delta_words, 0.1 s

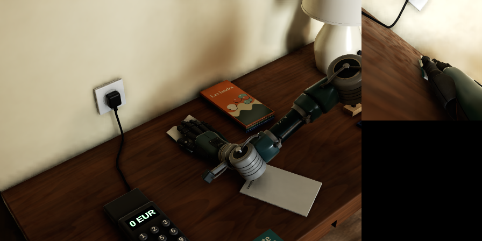R 0 907 975, -29 86 41, -49 -50 71, 30, tips 55 104 74, 27 144 97, 4 153 102, -18 144 97, -40 123 85. Camera 1758, -3 62 78, 100 6 0

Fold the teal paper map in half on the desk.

R right 4 near 6 tipnear 1t500500500i500500500m500501499r500500500
